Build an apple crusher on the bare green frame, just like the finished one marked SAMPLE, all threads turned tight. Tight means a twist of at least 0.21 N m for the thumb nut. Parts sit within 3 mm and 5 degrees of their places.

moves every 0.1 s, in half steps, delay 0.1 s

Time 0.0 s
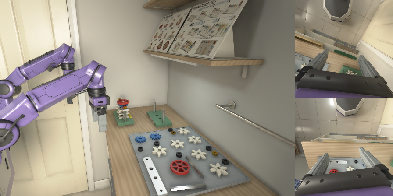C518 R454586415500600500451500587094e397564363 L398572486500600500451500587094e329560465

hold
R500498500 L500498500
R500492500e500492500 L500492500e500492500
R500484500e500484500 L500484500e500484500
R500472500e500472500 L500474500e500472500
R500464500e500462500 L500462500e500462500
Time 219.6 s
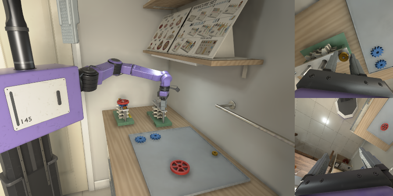C518 R466504312500600500555500583094e394482339 L533614536500600499490499400038e452541528

L500498500502352500500
L500500500500352500500
L500500500500352500500e498504500
L500500500500352500500
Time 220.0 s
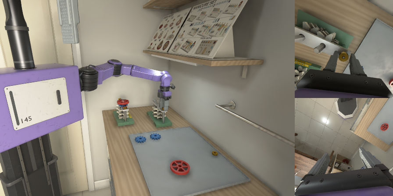C518 R466504312500600500555500583094e393482340 L533614536500600500567500426038e451542528

L500498500500352500500
L500498498500352500500
L500500500500358500500
L498500500500398500500
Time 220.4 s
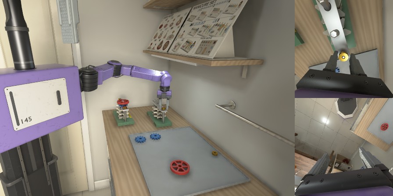C518 R466504312500600500555500583094e394482339 L534614536500600500600500500038e451544528

L498500500500442500500
hold
L500500500500496500486
hold
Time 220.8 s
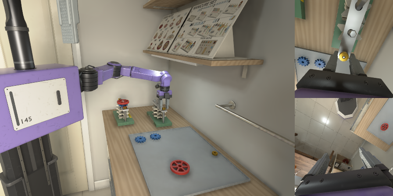C518 R466504312500600500555500583094e394482339 L533614536500600500594500535038e451545528

hold
hold
hold
L500500500500500500493
L500500500500500500504
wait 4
L500500500500546500500
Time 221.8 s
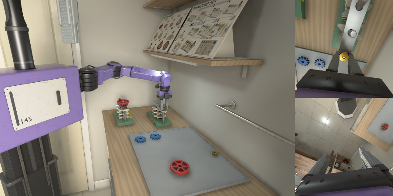C518 R465504312500600500555500583094e394482339 L533614536500600500594500535029e451545528

L500500500500594500500e504488498
L500500500500632500500
L500500500500644500500
L502500500500648500500
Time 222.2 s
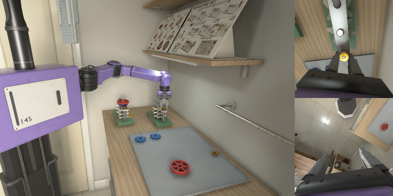C518 R465504312500600500555500583094e394482340 L533614536500600500597500476029e451543528

L502500500500648500500
L502500500500648500500e504484496
L502500500500648498500
L502500500500648498500
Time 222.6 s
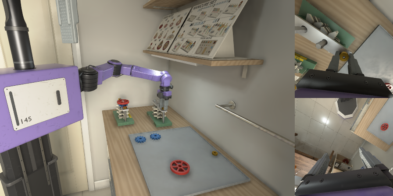C518 R465504312500600500555500583094e394483339 L533614536500600500547500412029e452541528

L502500498500650498500
L502500498500648500500
L502500498500648500500
L502500498500648500500e504492498
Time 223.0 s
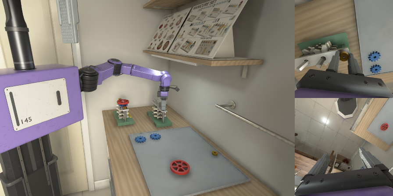C518 R465504312500600500555500583094e394483339 L533614536499600500466500406029e452540528

L502500498500650500500
L502500498498650500500
L502500498498648500500
L502500498498648500500e500492498
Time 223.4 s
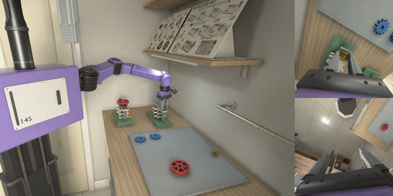C518 R465504312500600500555500583094e394482340 L533614536500600500407500462029e452539528

L500500496500648500500
L500500496500648500500
L500500496500642500500
L500500496498602500500e500492498
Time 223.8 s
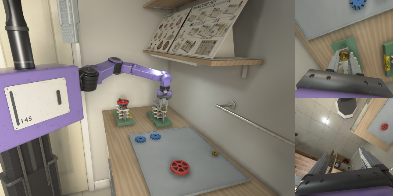C518 R466504312500600500555500583094e394482340 L533614536500600500410500543029e453538527

L500500496498558500510
L500500498498520500509
hold
L500500502500500500500
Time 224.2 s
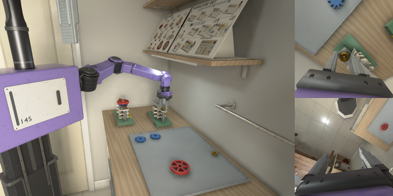C518 R466504312500600500555500583094e394482339 L534614536500600500423500564038e453537527

L498500500500492500500
L498500500500454500500
L498500500500410500500
L500500500500376500500
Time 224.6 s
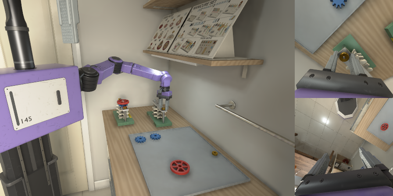C518 R466504312500600500555500583094e394482340 L533614536500600500412500548038e453538527

L500498500500360500500e502502500
L500500500500358500500
L500500500500356500500
L500498498500356500500
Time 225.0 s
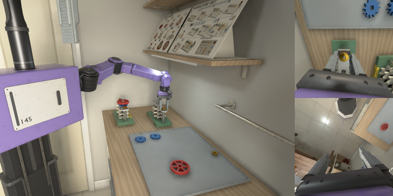C518 R466504312500600500555500583094e394483339 L533614536500600500404500471038e452538528

L500498498500356500500
L500500500500356500500
L500500500500356500500e502502500
L500500500500356500500
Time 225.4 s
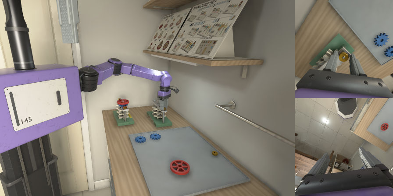C518 R466504312500600500555500583094e394483339 L533614536500600500455500411038e452540528

L500500500500356500500
L500500500500356500500
L500500500500356500500
L500500500500356500500
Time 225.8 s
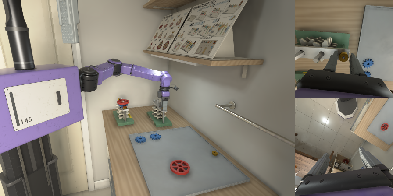C518 R466504312500600500555500583094e394483339 L533614536500600500534500406038e452541528

L500498500500356500500
L498498500500356502500e500502500
L498500500500364502500
L500500498500400500500
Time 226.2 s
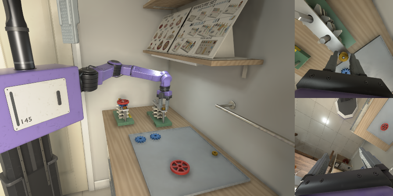C518 R466504312500600500555500583094e394482339 L533614536500600500592500460038e452542528

hold
hold
L498500500500496500486
hold
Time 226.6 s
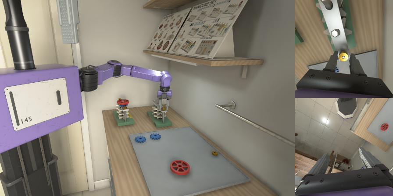C518 R466504312500600500555500583094e394482339 L534614536500600500599500483033e451543528

hold
hold
hold
L502500500500500500493
L502500500500500500504
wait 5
L502500500500546500500
L502500500500592500500
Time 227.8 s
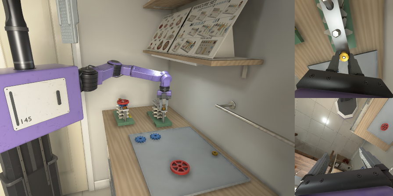C518 R465504312500600500555500583094e394482339 L533614536500600500599500483029e451543528

L502500500500630500500
L502500500500642500500
L502500500500644500500e500490498
L502500500500646500500
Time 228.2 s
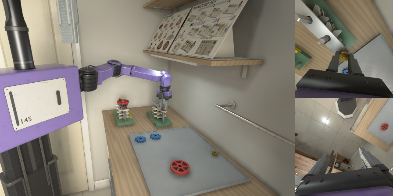C518 R465504312500600500555500583094e394482339 L533614536500600500566500425029e452542528

L502500498500646498500
L502500498500646498500
L502500498500646498500e504486498
L502500498500646500500
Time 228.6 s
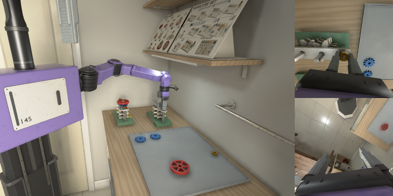C518 R465504312500600500555500583094e394482339 L533614536500600500491500400029e452540528

L502500498500646500500
L502500498500644500500
L502500498500644500500
L502500498498644500500
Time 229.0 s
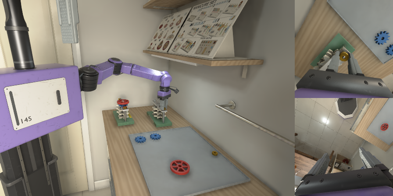C518 R465504312500600500555500583094e394482340 L533614536500600500421500438029e452539528

L502500498498644500500e500494498
L500500498498644500500
L500500496500644500500
L500500496500638500500e502492498
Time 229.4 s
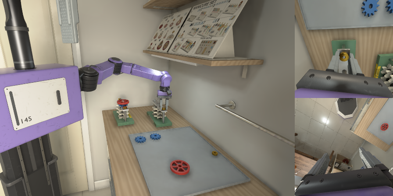C518 R465504312500600500555500583094e394482339 L533614536500600500401500515029e453538527

L500500496500600500500
L500500498500556500510
L500500498500520500509
hold
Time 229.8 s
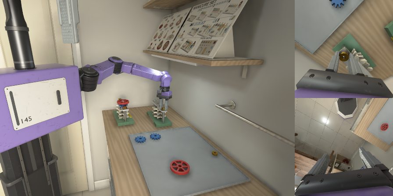C518 R465504312500600500555500583094e394482340 L533614536500600500423500564039e453537527

hold
L500498500500492500500
L500498500500454500500
L500498500500410500500
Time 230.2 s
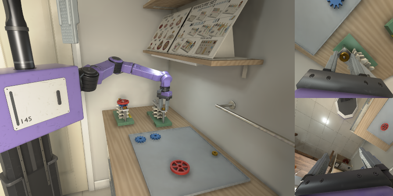C518 R466504312500600500555500583094e394482340 L534614536500600500422500563038e453537527

L498500500500374500500e500500500
L500500500500360500500
L498500500500358500500
L500498498500356500500
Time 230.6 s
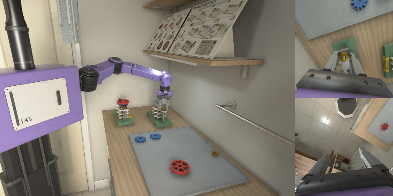C518 R466504312500600500555500583094e394483339 L533614536500600500400500501038e453538527

L500500498500356500500
L500500500500356500500
L500500500500356500500e496506502
L500500500500356500500
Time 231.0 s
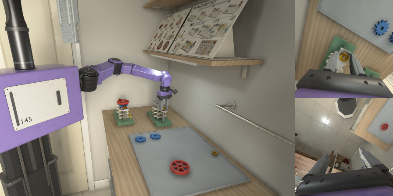C518 R466504312500600500555500583094e394483339 L533614536500600500430499428038e452540528

L500500500500356500500
L500500500500356500500
L500500500500356500500e496506502
L500498500500356500500
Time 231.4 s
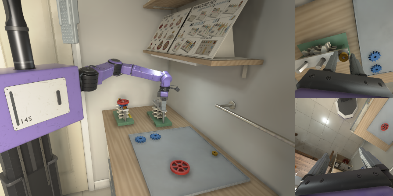C518 R466504312500600500555500583094e394482340 L534614536500600499505499400038e452541528

L498500500502356500500
L498500500500356500500
L498500500500356500500e502504500
L500500500500364500500
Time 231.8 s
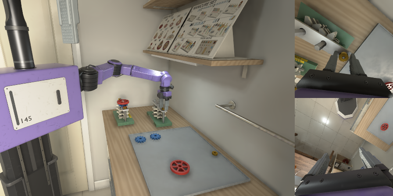C518 R466504312500600500555500583094e393482340 L533614536500600500576500435038e451542528

L500500500500402502500
L500498498500446500500
L500498500500480500500
L500500500500494500462
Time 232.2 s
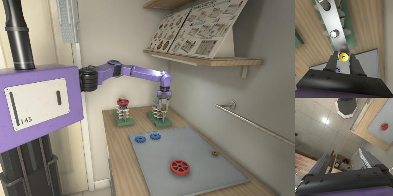C518 R466504312500600500555500583094e394483339 L533614536500600500598500482038e451543528

L500500500
hold
hold
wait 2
L500500498500544500500
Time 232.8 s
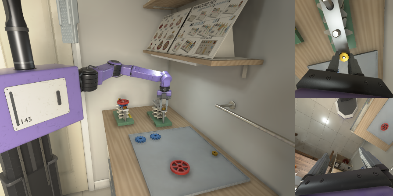C518 R465504312500600500555500583094e394483339 L533614536500600500599500484029e451543528

L500500498500586500500
L500500498500620500500
L500500498500630500500
L500500498500632500500
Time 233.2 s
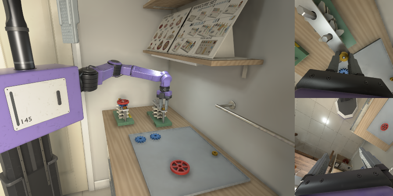C518 R466504312500600500555500583094e394483339 L533614536500600500576500435029e452542528

L500500498500634500500e502488498
L500500498500634500500
L500500498500634500500
L502500498500634500500
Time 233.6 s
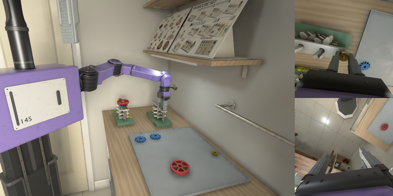C518 R465504312500600500555500583094e394482339 L533614536500600500511500401029e452541528

L502500498500634500500
L502500498500634500500e502492498
L500500498498634500500
L500500498498634500500
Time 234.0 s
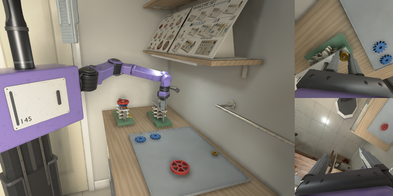C518 R465504312500600500555500583094e394482340 L533614536500600500440500420029e452540528

L500500498500634500500
L500500498500634500500e500490498
L500500498500630500500
L500500498500614500500
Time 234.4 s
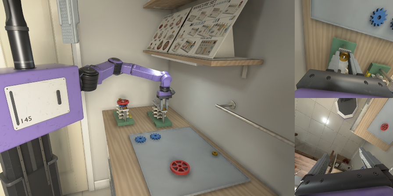C518 R465504312500600500555500583094e394482340 L533614536500600500401500483029e452538528

L500500498500594500500
L500500498500572500500
L500500498500552500500
L500500498500536500500
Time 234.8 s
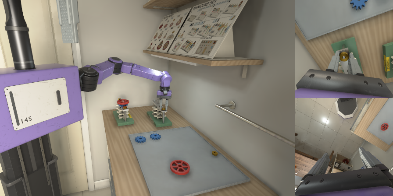C518 R465504312500600500555500583094e394482340 L533614536500600500404500530029e453538527

L500500498500524500500
L500500498500516500500
L500500498500512500500
L500500498500508500500
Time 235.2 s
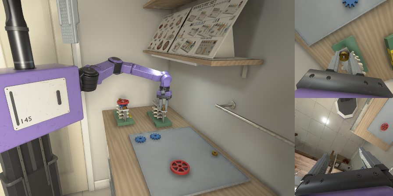C518 R465504312500600500555500583094e394482340 L533614536500600500408500540029e453538527

hold
hold
hold
L500500498500530500500
L500500498500556500500
